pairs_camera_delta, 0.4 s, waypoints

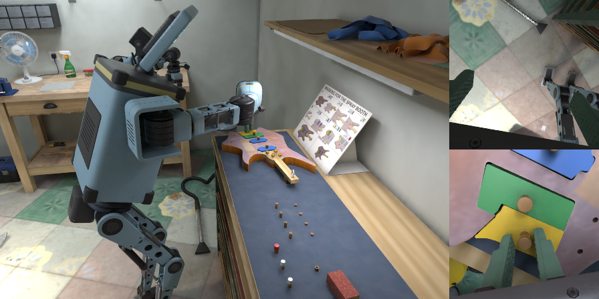R 117 -100 1564, 2 88 47, -59 39 -70, 23. L -262 -301 1716, 2 88 47, 49 40 -78, 110. Base. Camera 711, -2 -89 -46

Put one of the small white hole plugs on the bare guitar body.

R: position x=+19 y=-5 z=-29 rotation rx=-0.5 ry=+0.1 rz=+0.0 | L: position x=+0 y=+0 z=+0
